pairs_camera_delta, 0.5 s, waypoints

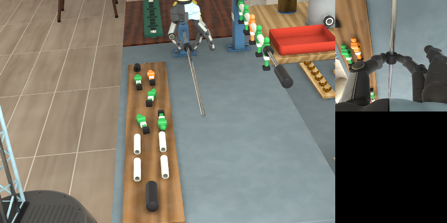R 77 -260 2045, 8 87 48, 100 -9 1, 20, tips 0 -22 174, 30 95 176, 0 21 178, -30 95 176. Camera 873, -8 -88 -48

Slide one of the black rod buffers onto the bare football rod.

position x=-7 y=-59 z=+110 rotation rx=+0.4 ry=-0.1 rz=-0.2 grip=-15 thumb thumb_x=+0 thumb_y=+39 thumb_z=-21 index index_x=+0 index_y=+0 index_z=+0 middle middle_x=+0 middle_y=-60 middle_z=-45 ring ring_x=+0 ring_y=+0 ring_z=+0
